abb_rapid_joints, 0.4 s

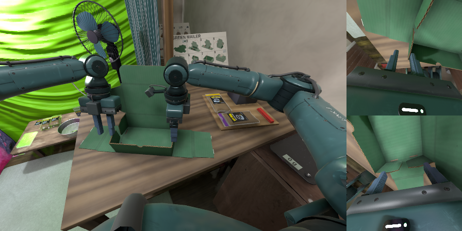R joints 84 34 -80 105 88 -98 0, 431 -110 86, -1 1 -100, 95 -32 -1, 96. L joints 100 24 -103 80 111 -99 36, 463 126 96, -30 11 -95, -33 -94 0, 30. Torso joints 339. Base. Head -14 41. Camera 109 -21 435, 73 -19 -66, -25 -97 0
T_ROB_R: MoveAbsJ [84.3,34.0,-79.7,105.4,88.1,-97.8,-0.4], vmax, fine, tool0;
T_ROB_R: g_MoveTo 96.3;
T_ROB_L: MoveAbsJ [100.3,23.8,-102.5,80.0,111.4,-98.7,35.7], vmax, fine, tool0;
T_ROB_L: g_MoveTo 30.4;
Set_torso [339.5];
Set_base [0.0,0.0,0.0];
Set_head [-14.4,41.4];

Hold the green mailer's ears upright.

T_ROB_R: MoveAbsJ [83.5,33.8,-80.8,104.7,86.5,-97.1,-1.0], vmax, fine, tool0;
T_ROB_R: g_MoveTo 80.8;
T_ROB_L: MoveAbsJ [100.0,35.2,-103.4,82.9,101.5,-88.1,26.2], vmax, fine, tool0;
T_ROB_L: g_MoveTo 12.4;
Set_base [0.0,0.1,0.0];
